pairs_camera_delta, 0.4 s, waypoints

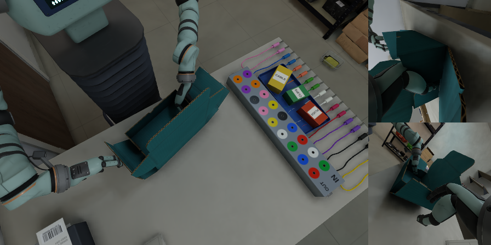R -216 126 573, 25 25 94, 90 -41 -13, 43, tips 13 12 104, 17 67 106, 3 68 105. L 28 -37 732, 55 68 49, 70 -69 17, 0, tips 13 -34 104, 17 -44 104, 5 -43 106. Base. Camera 697, 0 -34 -94

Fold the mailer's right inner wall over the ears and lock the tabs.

R: position x=+40 y=-18 z=+20 rotation rx=+4.1 ry=+2.3 rz=-14.5 grip=+1 thumb thumb_x=+0 thumb_y=+0 thumb_z=+0 index index_x=+0 index_y=+1 index_z=+0 middle middle_x=+0 middle_y=+0 middle_z=+0 | L: position x=+2 y=+2 z=+8 rotation rx=-1.8 ry=+1.8 rz=-0.4 thumb thumb_x=+5 thumb_y=-30 thumb_z=-17 index index_x=-1 index_y=+17 index_z=-10 middle middle_x=-1 middle_y=+11 middle_z=-7
